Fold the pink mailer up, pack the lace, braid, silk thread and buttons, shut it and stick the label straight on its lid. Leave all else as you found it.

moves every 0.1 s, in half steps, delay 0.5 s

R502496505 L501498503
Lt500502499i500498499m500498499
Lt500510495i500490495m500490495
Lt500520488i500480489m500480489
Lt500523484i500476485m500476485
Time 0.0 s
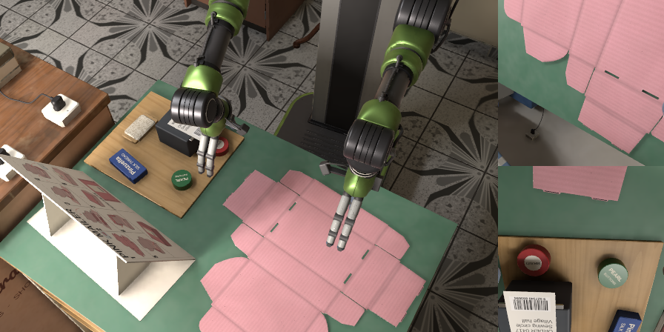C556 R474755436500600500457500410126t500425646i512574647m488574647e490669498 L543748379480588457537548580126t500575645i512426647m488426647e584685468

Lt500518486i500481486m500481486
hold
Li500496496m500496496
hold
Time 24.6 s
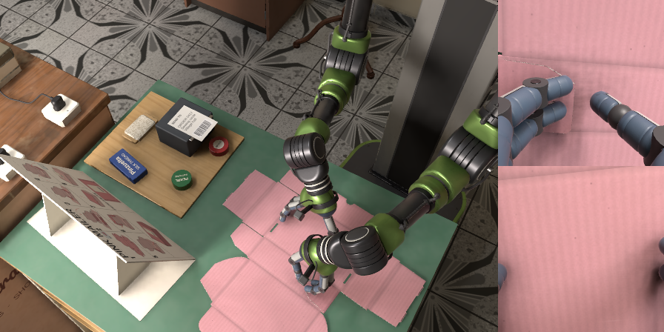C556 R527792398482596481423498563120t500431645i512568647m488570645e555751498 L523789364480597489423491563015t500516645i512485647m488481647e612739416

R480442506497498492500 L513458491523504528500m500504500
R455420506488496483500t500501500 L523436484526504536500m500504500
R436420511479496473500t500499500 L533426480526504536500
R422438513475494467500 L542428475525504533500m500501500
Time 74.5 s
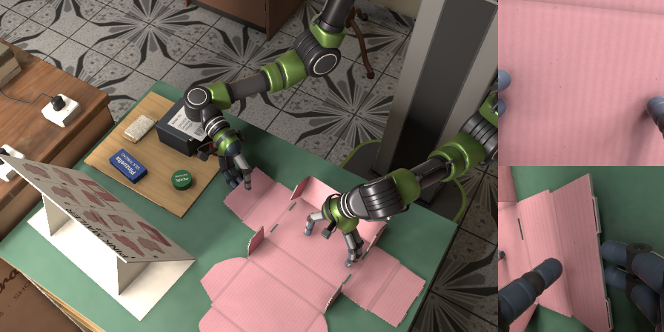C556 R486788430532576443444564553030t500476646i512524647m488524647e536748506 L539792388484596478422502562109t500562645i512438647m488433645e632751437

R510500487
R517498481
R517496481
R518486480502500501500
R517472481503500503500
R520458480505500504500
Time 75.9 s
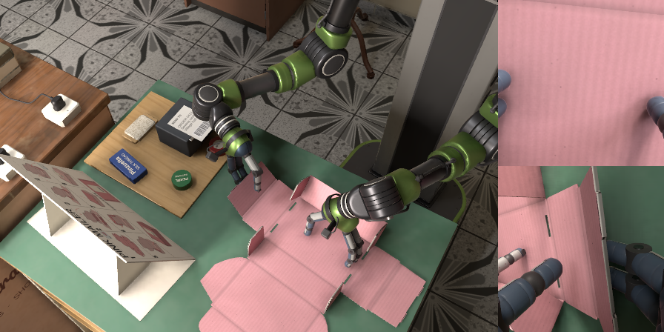C556 R493780424529579445442560555030t500476646i512523647m488524647e542750506 L539792388485596478422502562109t500562645i512438647m488433645e632751437

R567468445506502511500m500496499
R568480441505502509500
R566488442506502507500m500496499
R550496457
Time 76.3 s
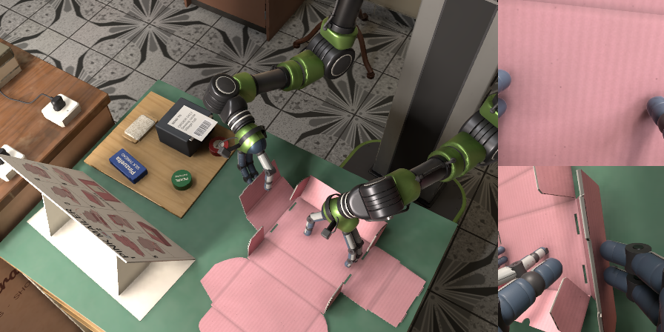C556 R500769419520583448438552558030t500476646i512523647m488525647e546751506 L539792388485596478422502562109t500562645i512438647m488433645e632751436

hold
hold
hold
hold
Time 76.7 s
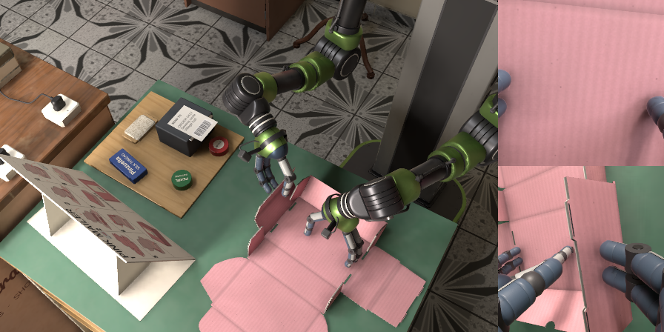C556 R510764410514586450435546561030t500476646i512523647m488524647e550751505 L539792388485596478422502562109t500562645i512438647m488433645e632751437

R478504514497500497500t500496500i500504500m500502499
R457504531495498496500t500495500m500503499
R440504545494498493500m500504500
R434502549494498493500m500504500
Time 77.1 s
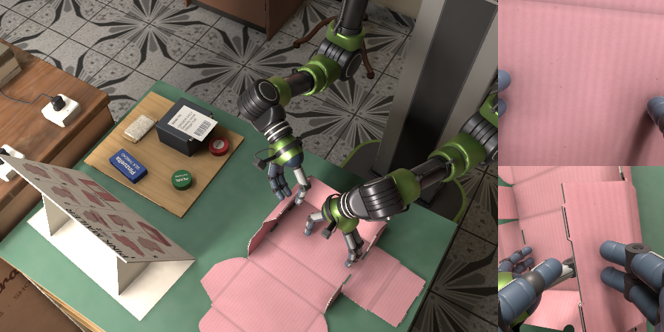C556 R516763405512587452435543562029t500476646i512523647m488522647e551751504 L539792388485596478422502562109t500562645i512438647m488434645e632751436

R426494548496500494500
R417484544498500495500m500502500
R409472531501500498500
R408466513505498504500m500499501
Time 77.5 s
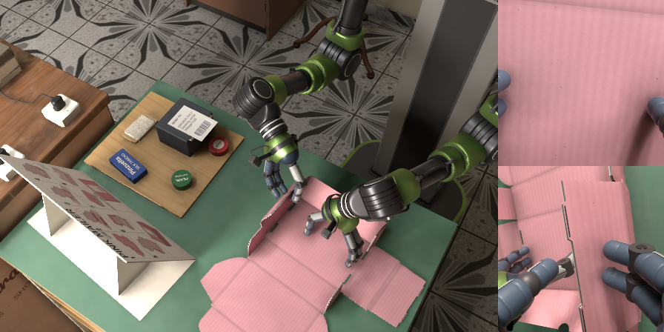C556 R513763408513586450435546561035t500473646i512526647m488524646e551751504 L539792388485596478422502562109t500562645i512438647m488434645e632751436

R427472476516496514500
R452484441527494523500
R471494413534492531500
R481498401537492534500
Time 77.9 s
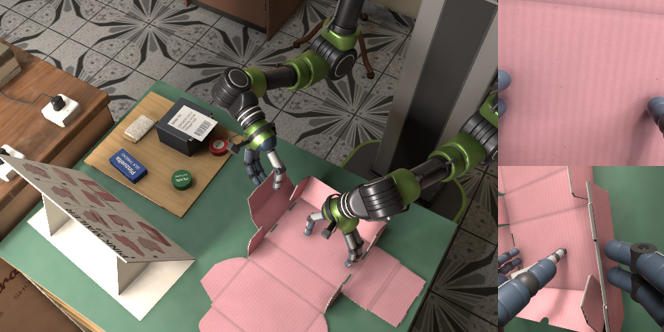C556 R501761416516584448436549559039t500472646i512527647m488528646e547751505 L539792388485596478422502562109t500562645i512438647m488434645e632751436

R483498398538492537500
R486502399536494536500
R496518411533494530500
R512540424524496524500
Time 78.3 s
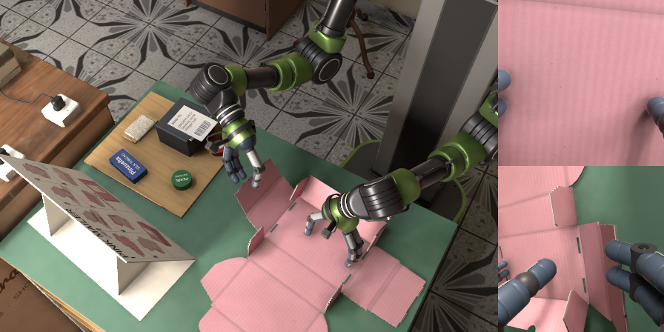C556 R490758413511589456432539562038t500472646i512527647m488527647e536747498 L539792388485596478422502562109t500562645i512438647m488434645e632751437

R529566445515496516500
R541586462
R542594475
R537590482
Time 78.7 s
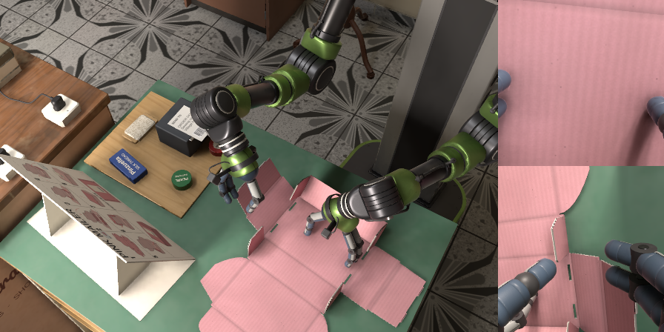C556 R487758398495597475424512564038t500472646i512527647m488527647e530740483 L539792388485596478422502562109t500562645i512438647m488434645e632751437

R524580487
R514568493
R506546496
R501526498
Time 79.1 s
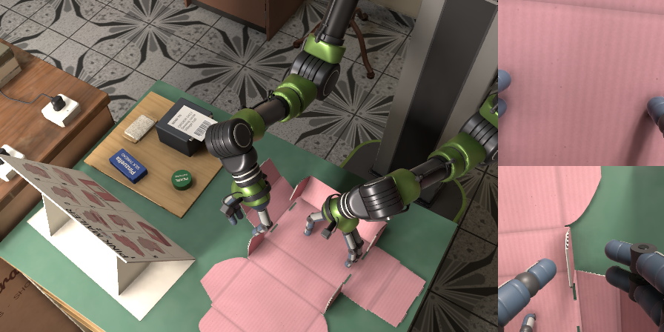C556 R491768389487598484422500563038t500472646i512527647m488527647e532737475 L539792388485596478422502562109t500562645i512438647m488434645e632751437

hold
hold
hold
hold
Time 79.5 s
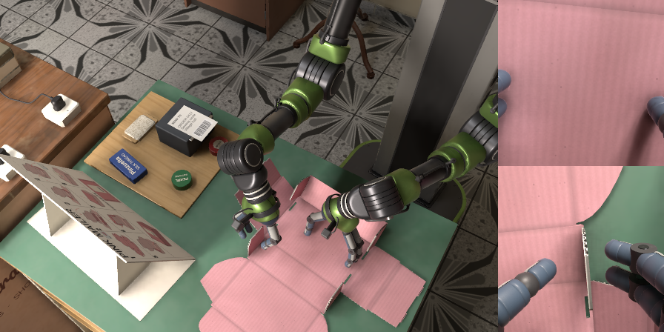C556 R495781387487598484422500563038t500472646i512527647m488527647e536739477 L539792388485596478422502562109t500562645i512438647m488434645e632751437

Rt500505500i500495500m500494500
hold
Rt500505500i500495500m500494500
Rt500505500i500495500m500494500
Rt500505500i500495500m500494500
Rt500505500i500495500m500494500
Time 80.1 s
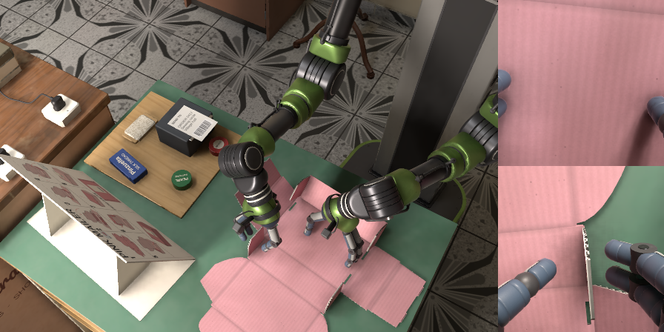C556 R495783387487598484422500563038t500472646i512527647m488527647e536740478 L539792388485596478422502562109t500562645i512438647m488434645e632751437

Rt500505500i500495500m500494500
Rt500505500i500495500m500494500
Rt500505500i500494500m500494500
Rt500505500i500494500m500494500
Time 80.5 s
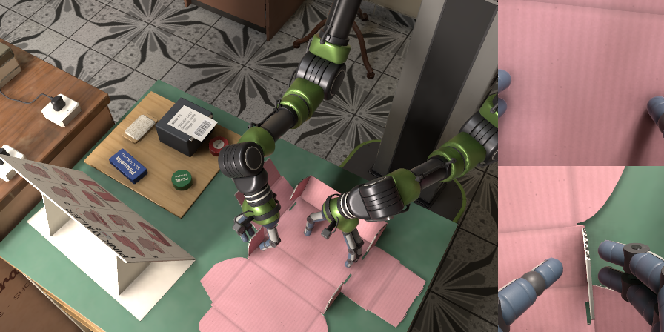C556 R495783387487598484422500563026t500478646i512521647m488520647e536740478 L539792387485596478422502562109t500562645i512438647m488434645e632751437

Rt500505500i500494500m500493500
R501502498t500505500i500494500m500494499
Rt500505500i500494500m500498499
Rt500504498i500497499m500495498
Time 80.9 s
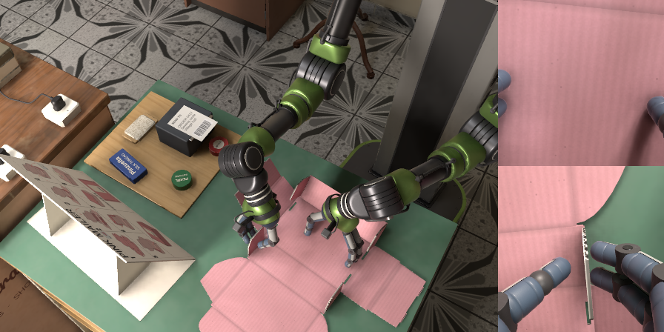C556 R495783387487598484422500563013t500484646i512515647m488513647e536740478 L539792387485596478422502562109t500562645i512438647m488434645e632751437

Rt500509495i500494496m500490495
Rt500514492i500490494m500485493
Rt500515492i500490494
Ri500490495m500485493
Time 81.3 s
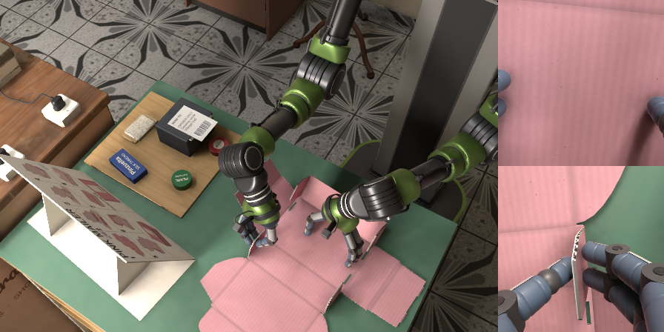C556 R495783387487598484422500563002t500489646i512508647m488507648e536740478 L539792388485596478422502562109t500562645i512438647m488434645e632751437

Rt500514493
hold
hold
hold
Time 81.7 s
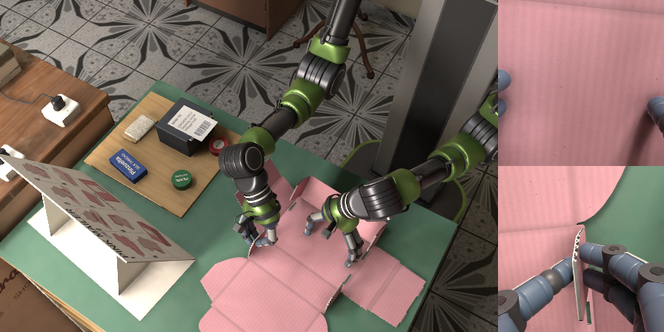C556 R495783387487598484422500563000t500491645i512506646m488507647e536740478 L539792388485596478422502562109t500562645i512438647m488434645e632751437

R505496504499502502500
R513488515496502505500
R523482526494502508500
R531482534492500512500
R535486540492500512500
R538492543494500513500
R539498544494500513500
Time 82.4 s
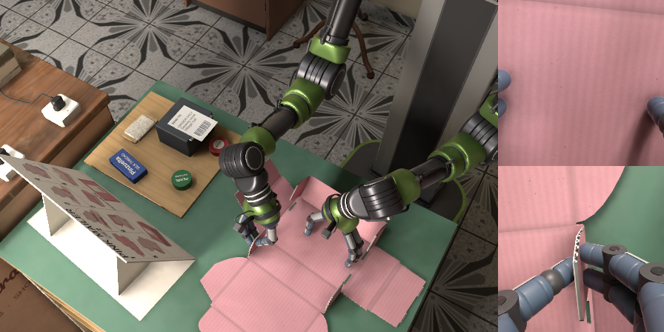C556 R495782387486598484422500563000t500491645i512506646m488507647e536740478 L539792387485596478422502562109t500562645i512438647m488434645e632751437

R539506544494500513500
R538514543494500513500
R537522541493500510500
R535530540493500510500
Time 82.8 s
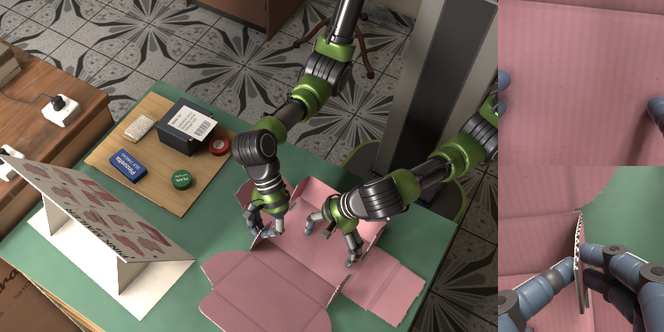C556 R499780392480596479423497564000t500491645i512506645m488506647e541744484 L539792388485596478422502562109t500562645i512438647m488434645e632751437

R532536536495500511500
R530542536494500513500
R526548529494500513500
R521544522495500511500
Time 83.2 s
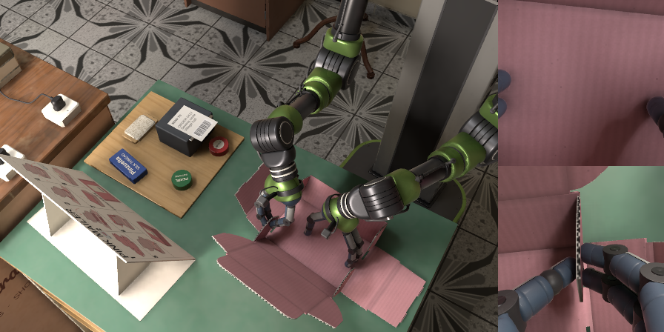C556 R505780399472593475423494564000t500491645i512507645m488506647e548749493 L539792388485596478422502562109t500562645i512438647m488434645e632751436

R513532515
hold
hold
hold
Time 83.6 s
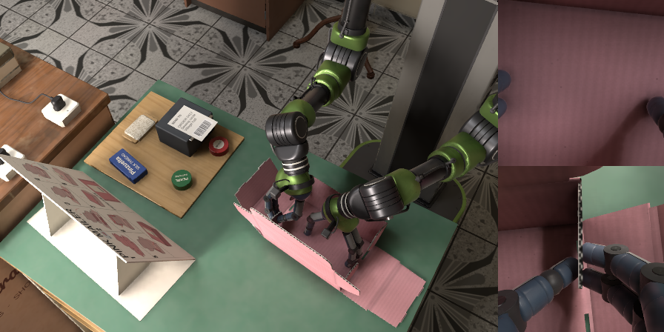C556 R509785404466590471424492565000t500492644i512507646m488505647e555752503 L539792388485596478422502562109t500562645i512438647m488434645e632751436

L514494504t500497501i500506500m500508502
L522452510t500487502i500514500m500516503
L530410516505502504500t500474502i500521501m500524503
L536380518505504513500t500467498i500525499m500528500
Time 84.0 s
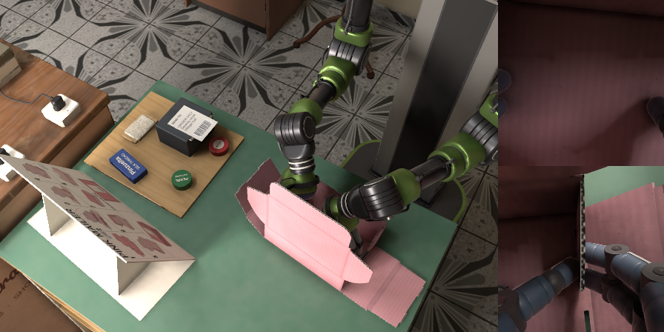C556 R510787406462587469425490565000t500492644i512508646m488505647e558753509 L539792388485596478422502562109t500562645i512438647m488434645e632751436

L543394522512508523500t500471495i500524497m500525498
L541428521515510524500t500506499i500499499m500497499
L529462513511508518500t500508501i500499500m500498500
Rt500512495i500487495 Lt500499501i500506501m500505500
Lt500488500i500512500m500512500
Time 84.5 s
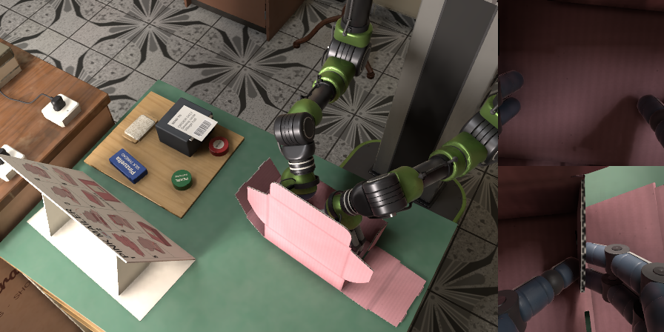C556 R511788406462587469425490565000t500492644i512508646m488505647e559753509 L541787388485597479422502563083t500550647i512451647m488448647e633751437

Lt500488500i500512500m500512500
Lt500488500i500512500m500512500
R502500501500500500500 Lt500490500i500510500m500512500
Lt500495500i500505500m500506500
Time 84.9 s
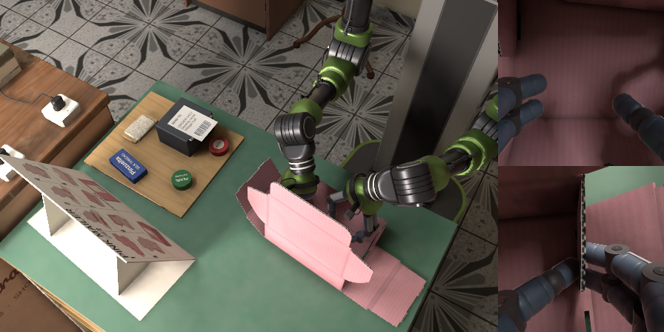C556 R511788406462587469425490565000t500492644i512508646m488505647e559753509 L547773392473595486425488566057t500537645i512464646m488461647e638752439

Lt500497500i500503500m500506500
Lt500491497i500507498m500507498
R501502503 Lt500481491i500515494m500515494
R501504503t500517491i500484493m500482491 L503498503t500501500i500500501m500501500
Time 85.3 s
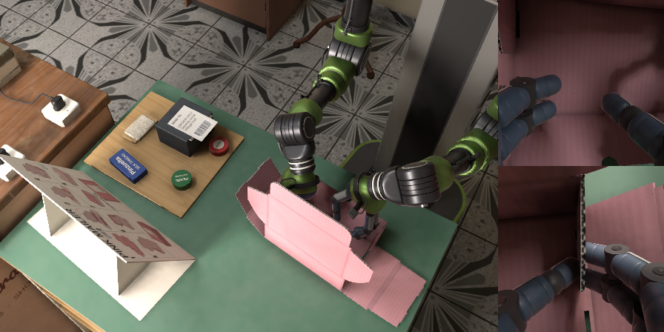C556 R511788406462587469425490565000t500492644i512508646m488505647e559753509 L548773392471595487426487566029t500523646i512478647m488475647e639752440

R503512508503500499500t500523486i500479489m500477487 L506494505503502503500i500495502
R506516511503498497500 L512488508507504510500t500510505
R506516511i500479489 L525482513512508521500t500504502
L537476519516512532500
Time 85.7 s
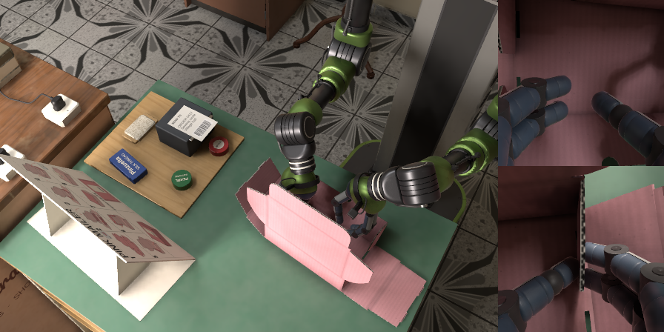C556 R511787406462587469425490565000t500492644i512508646m488505647e559753509 L548773392472595487426487566013t500515645i512485646m488484646e639752440

L546472521520514538500
L549470522523514541500
L549470522525516542500
L549474522525516542500
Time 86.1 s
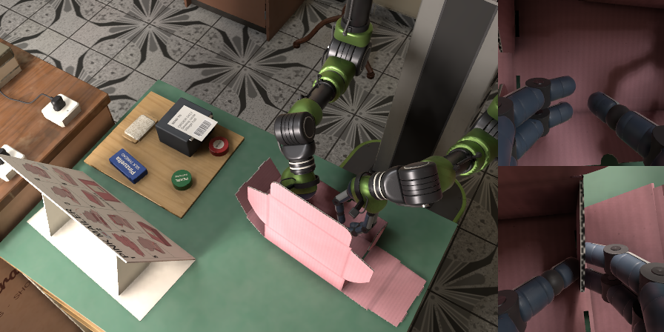C556 R511788406462587469425490565000t500493644i512507646m488505647e559753509 L548772392470595488427485567011t500515645i512486646m488486646e639752440

L556482523523516541500
L561500521522514539500
L572536515516510527500
L572560511511506518500
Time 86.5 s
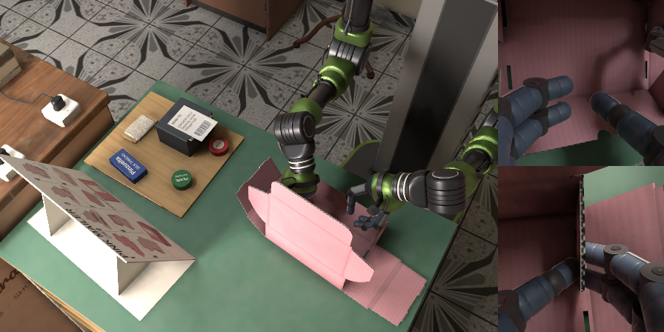C556 R511788406462587469424490565000t500493644i512507646m488505646e559753510 L554768395453588500436465569013t500516645i512485647m488485646e646753444

L552554506
L529532504
hold
hold
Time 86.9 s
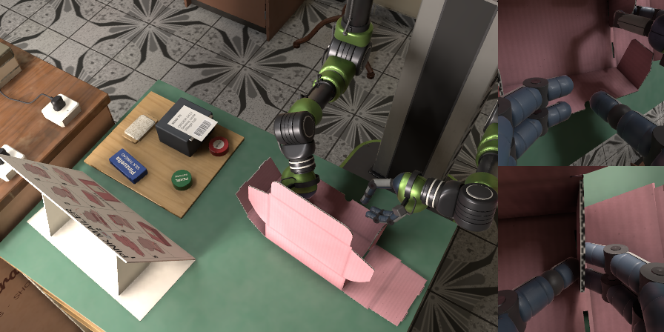C556 R511788406462587469424490565000t500493644i512507646m488505646e559753510 L562764399435574516453444568013t500516645i512485647m488485646e650753450

hold
L492508490
L481514478501500498500
L472508465503500497500
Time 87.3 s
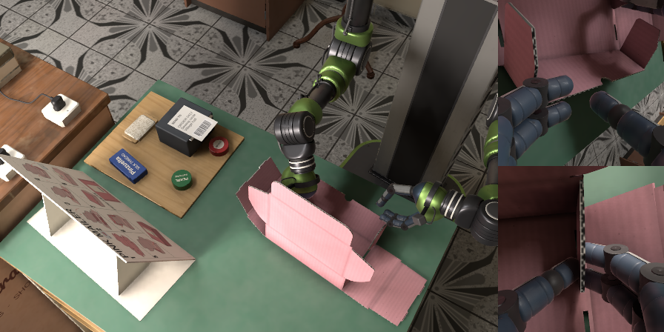C556 R511788406462587469424490565000t500493644i512507646m488505646e559753510 L571772400429567521459436566013t500516645i512485647m488485646e652753456

L468496459505500494500
L465490456510500492500
Rt500522488m500476486 L461492454514500489500
L461496454517500486500i500498501
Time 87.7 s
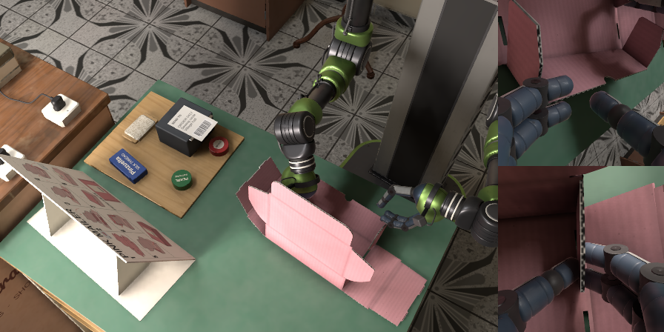C556 R511788406462587469424490565000t500493644i512507646m488505646e559753510 L571773400429567522459437566013t500516645i512485647m488485646e652753456

L461502454521500483500
L461508454521500483500m500498501
L461514454521500483500m500497501
L463516455517500486500m500496501
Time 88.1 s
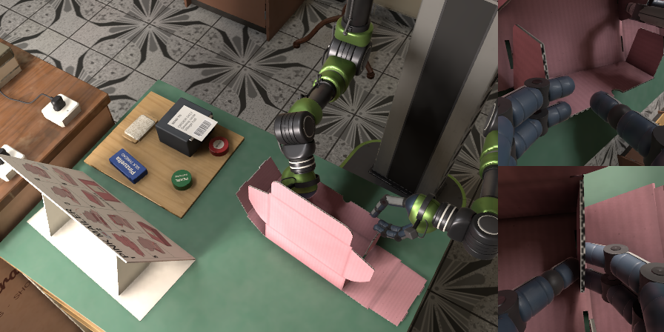C556 R511788406462587469424490565000t500493644i512507646m488505646e559753510 L566773393432569524457435563013t500516645i512486646m488485646e649753448

L466516458516500490500m500495502
L470518464514500493500m500494502
L478520470515500500500
L486522478522500510500m500493502
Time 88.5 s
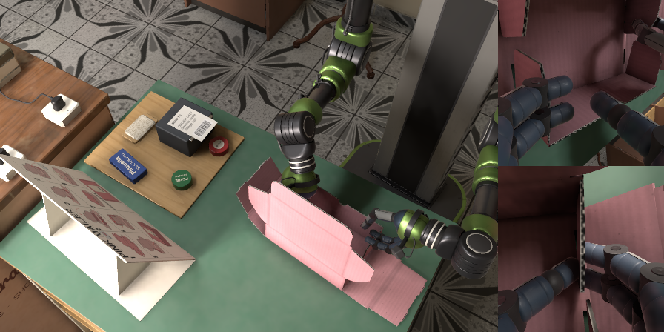C556 R511788406462587469424490565000t500492644i512507646m488505646e559753510 L560774386438572533451433556012t500516645i512485647m488488646e643752436

L494524484528500517500
L500518491523500517500m500492503
L500516496515500511500m500490503
R502514505 Lm500488504
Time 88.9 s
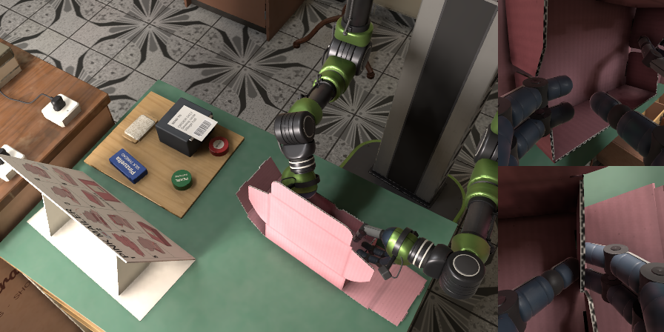C556 R511788406462587469424490565000t500492644i512507646m488505646e559753510 L555776379443572539448431550012t500516645i512485647m488488646e637750426

Li500492502m500486504
L497510503i500491503m500484505
Li500489503m500482505
Li500488504m500481505
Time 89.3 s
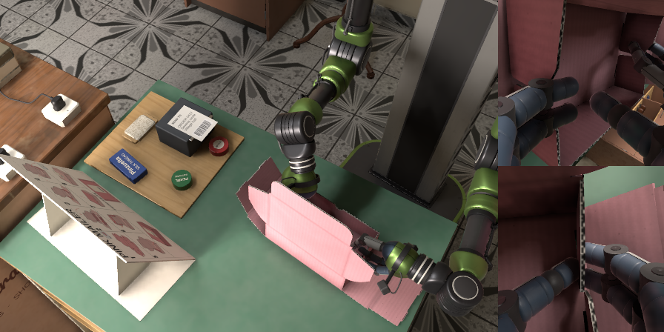C556 R511788406462587469424490565000t500492644i512507646m488505646e559753510 L554778377438562548453421540008t500516645i512490645m488491645e635748420

Li500487504m500480505
R500500500500500500500 Li500486504m500479505
L497512503i500485504m500478505
Li500485504m500477505
Li500484504m500477505
R500500500 Li500483505m500476505
Li500483505m500476505
Li500482505m500475505
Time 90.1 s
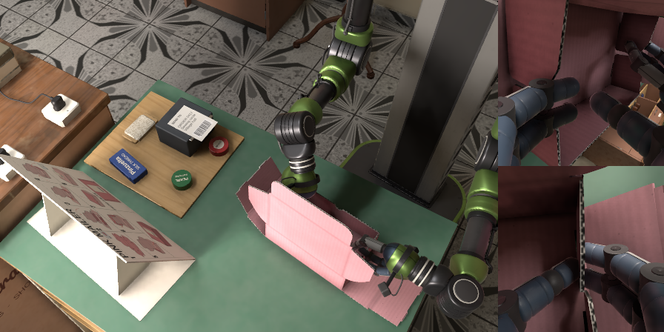C556 R511787406462587469424490565000t500492644i512507646m488505646e559753509 L554778377437560549454420539009t500516645i512490645m488490645e635747419

Lm500475505
Rt500516493i500485493m500483491 Li500482504m500475505
Rt500505498i500495498m500495498 Li500482504m500474505
Rt500499500i500501500m500501500 Li500481504
Rt500498500i500502500m500502500
Rt500497500i500503500m500503500 Li500481504m500474504
Rt500496500i500504500m500505500 Li500481504m500473504
Rt500486500i500513500m500515499 Li500480504
Rt500483501i500517500m500519500 Lm500473504
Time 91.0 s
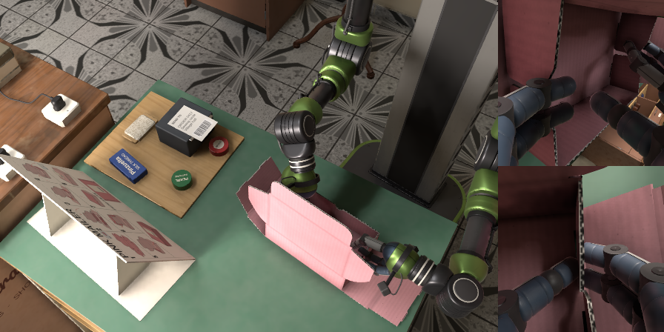C556 R511787407462587469424490565000t500491645i512508646m488506647e559753509 L554777377437560549454420539011t500516645i512487646m488487646e635747419

Lm500473504
Li500480504m500473504
Li500479504
Lm500472504
hold
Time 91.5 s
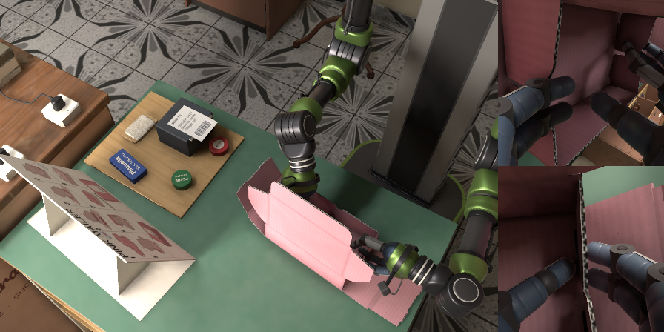C556 R511787407462587469424490565012t500484645i512514646m488513647e559753510 L554777377437560549454420539012t500516645i512487646m488487646e635747419

hold
R500494500 Li500479504
R505468502503500499500
R506438505502500496500
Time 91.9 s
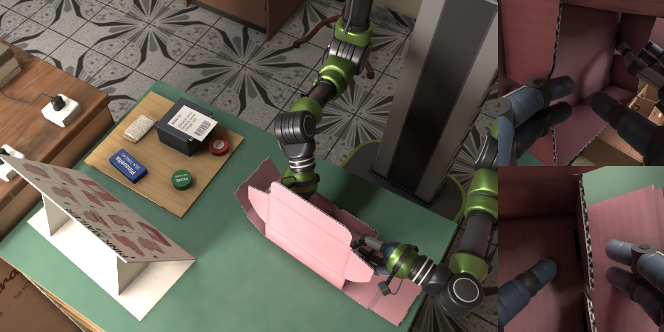C556 R511787407462587469424490565039t500471645i512527646m488527647e559753509 L554777377437560549454420539012t500516645i512486646m488486646e635747419

R501418503493498492500 Lm500472504
R492414499482494487500 Li500478504
R482424492472492483500
R472436483469490482500
R464446473470490484500
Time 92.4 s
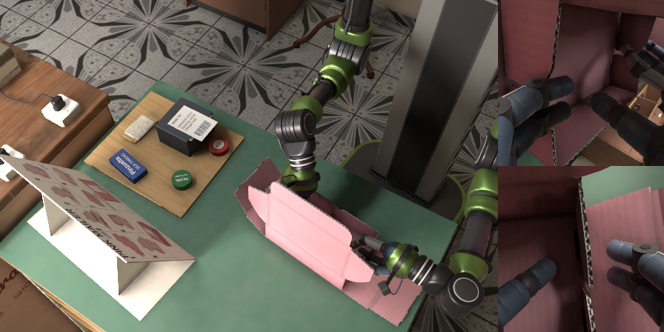C556 R511785407462587469424490565039t500471645i512528646m488528647e559753509 L554777377437561549454420539013t500516645i512486647m488486647e635747419

R457452463473492486500
R453462453
R455470449
R469484462
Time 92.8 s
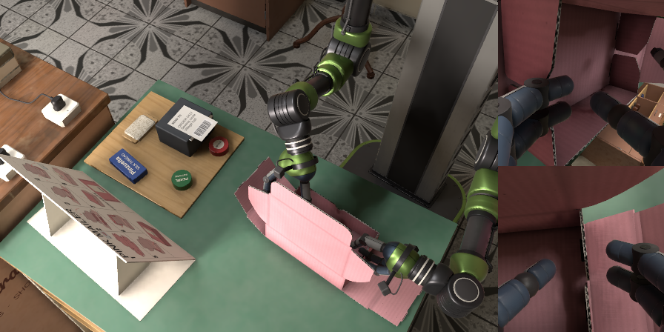C556 R510772407469586460422502563039t500471645i512528646m488528647e557753508 L554777377437560549454420539013t500516645i512486647m488485647e635747419

R484490486
R499490537
R506486584498500499500i500501501
R500488616498496490500
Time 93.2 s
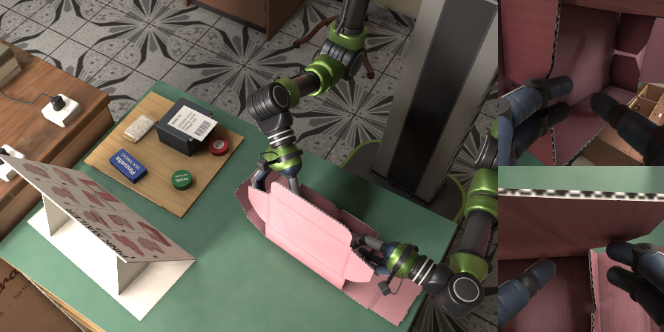C556 R504764401478582447420515558039t500471645i512528646m488528647e553752504 L554777377437561549454420539013t500516645i512485647m488485647e635747419

R484492627497494481500
R461502621496490470500 Lm500474503
R441512612496488461500
R428520606496486454500 Lm500475503
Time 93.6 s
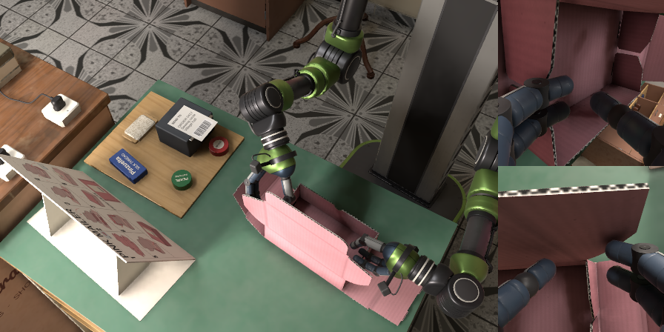C556 R502762400478582447420516558039t500471645i512527646m488528647e550751501 L554777376437561549454420539014t500516645i512485647m488484647e635747419

R426526600496486454500 Lm500475504
R433540590497486457500
R445558574497488463500 Lm500476504
R466582546
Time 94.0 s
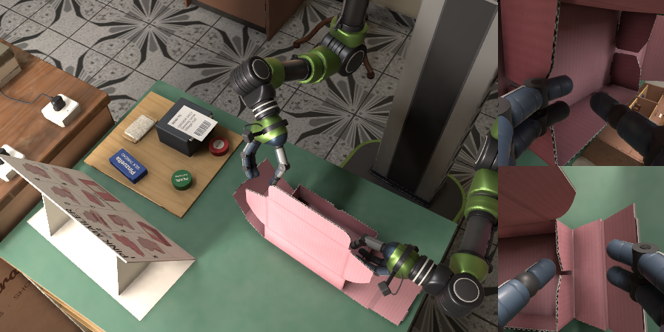C556 R499761420488582444420526555040t500471645i512528647m488528647e554752510 L554777376437561549454421539014t500516645i512485647m488484647e635747419

R487594518499496488500
R518578489494498493500
R541550468487500494500 Lm500477504
R556522455481500494500
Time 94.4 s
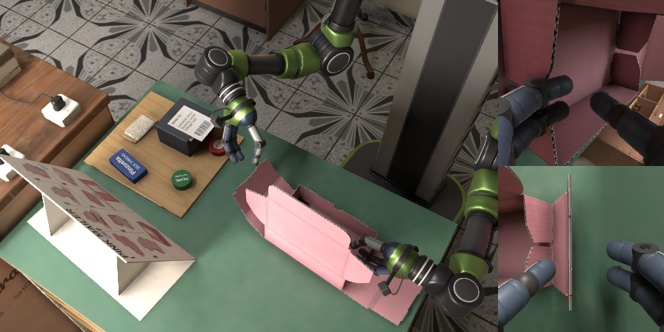C556 R489765435513581442425546548040t500471645i512528647m488528647e545751509 L554777376437561549454421539014t500516645i512485647m488484647e635747419

R560506450478502495500
R562494449477502496500
R562488449477504498500 Lm500478504
R562486449478504501500 Li500479503
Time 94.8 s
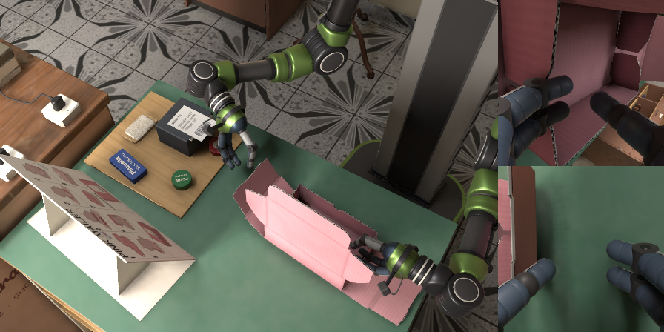C556 R487778438521578441428554545040t500471645i512528647m488528647e542750510 L554777376437561549454421540014t500516645i512485647m488484647e635747419

R559488452479504504500
R542492466
Rt500499500 Lm500478504
hold
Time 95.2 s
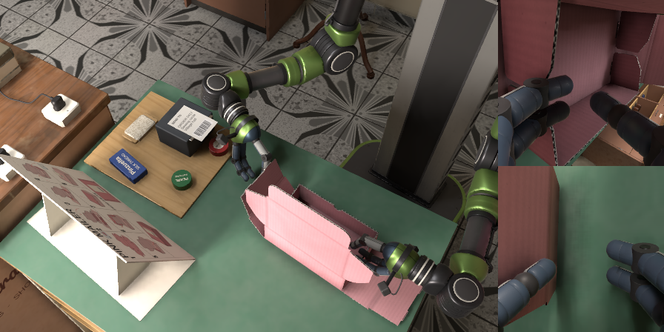C556 R497779431523570432430560538040t500471645i512528647m488528647e549752511 L554777376437561549454421540014t500516645i512485647m488484647e635747419

Li500479504m500479504
hold
hold
hold
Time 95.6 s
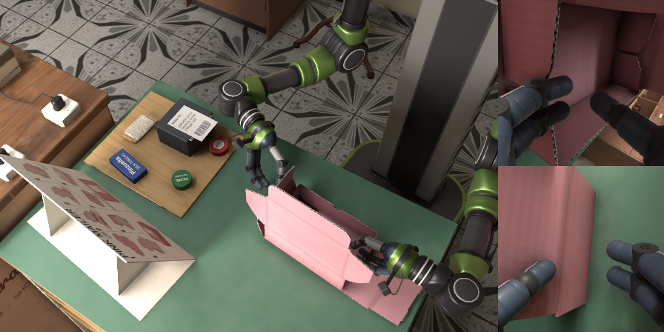C556 R505777424520563425430563533039t500471645i512528647m488528647e556753513 L554777376437561549454421540014t500516645i512485646m488484647e635747419

hold
R502500496
Rt500498501 Lm500480504
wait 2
Rt500499500
hold
R512500488497502501500 Li500479505
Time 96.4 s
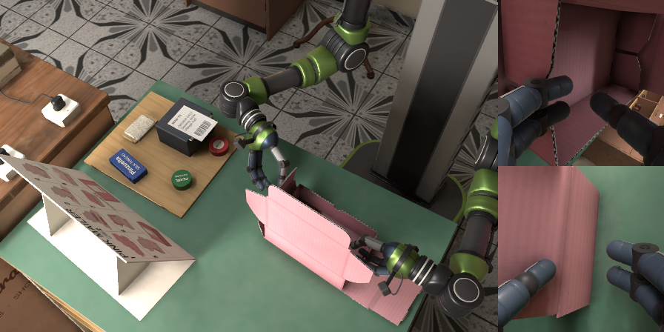C556 R505777423520562424430563533039t500471645i512528647m488528647e556753514 L554777376437561549454421540014t500516645i512485646m488484647e635747419

R532500473494502504500
R551502459495504506500 Lm500481504
R561508453500504509500 Li500479504
R557514456510506516500t500499500
R550522463521508522500
